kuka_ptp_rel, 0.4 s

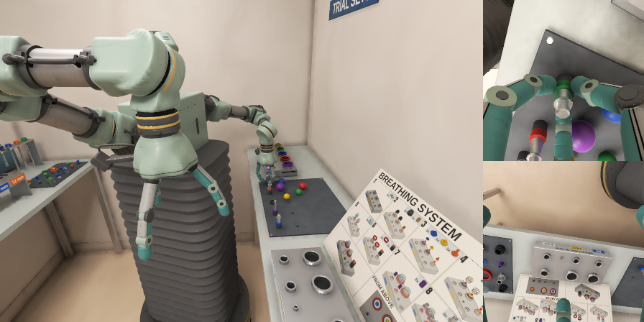R joints 5 121 3 110 -91 105 76, 330 -463 336, 0 0 -100, 0 100 0, 142, tips 0 -82 147, 71 41 147, -71 41 147. L joints 55 64 -75 137 -147 108 111, 317 278 30, 0 0 -100, 27 96 0, 19, tips 0 17 147, 15 -8 147, -16 -9 147. Torso joints 365. Base. Camera 558 -761 583, -31 87 -39, 95 31 -5

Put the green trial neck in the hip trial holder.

L: PTP_REL {A1 0.98, A2 0.15, A3 0.52, A4 0.59, A5 0.80, A6 1.17, A7 0.19}
L: GRIP(1.7)
L: SET_thumb({thumb_x 0.0, thumb_y -8.2, thumb_z -3.5})
L: SET_index({index_x -9.9, index_y 4.9, index_z -5.8})
L: SET_middle({middle_x 10.6, middle_y 5.6, middle_z -6.1})
